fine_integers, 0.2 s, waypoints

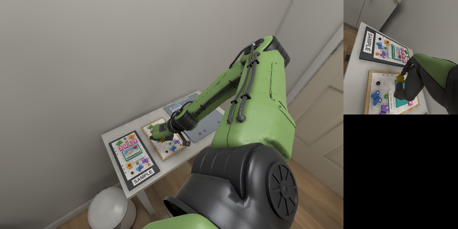R 368 -325 64, 13 -22 -97, 78 62 -3, 13, tips 17 27 107, 17 65 108, 6 45 64, -10 43 57. Base. Head -51 48. Camera 99 -62 661, 42 -52 -75, -78 -63 0
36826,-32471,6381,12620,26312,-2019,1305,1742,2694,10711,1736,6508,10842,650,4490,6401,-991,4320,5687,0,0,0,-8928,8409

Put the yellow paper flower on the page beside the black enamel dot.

36781,-32508,5486,12617,26310,-2018,0,1719,3002,10507,1815,5997,10628,652,4489,6411,-990,4219,5683,22,1,-4,-8910,8410
